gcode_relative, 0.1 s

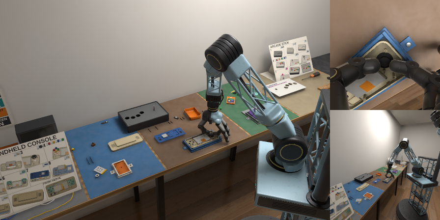R 437 -294 28, 0 -2 -100, -100 0 0, 14, tips 0 -20 158, 30 100 173, 0 17 160, -30 100 173. Base. Camera 273 1112 1115, 25 -80 -55, -96 -29 -3

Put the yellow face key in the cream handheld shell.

G91 G1 X0.0 Y0.0 Z0.0 A0.0 B0.0 C0.0 S16.7
M100 (index) 0.0 3.6 -2.3
M100 (ring) 0.0 3.6 -2.3
